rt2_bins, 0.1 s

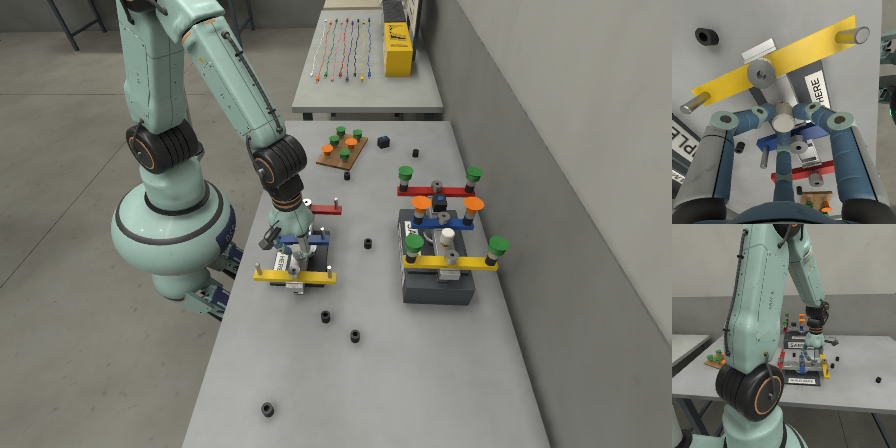R 301 -179 105, 1 0 -100, -62 79 0, 24, tips 0 -20 147, 17 10 147, -17 10 147. Base. Camera 451 -675 723, -8 68 -73, 100 8 -3

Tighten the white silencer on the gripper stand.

0 128 128 128 128 128 128 242 128 133 126 127 128 126 129 127 126 128 128 128
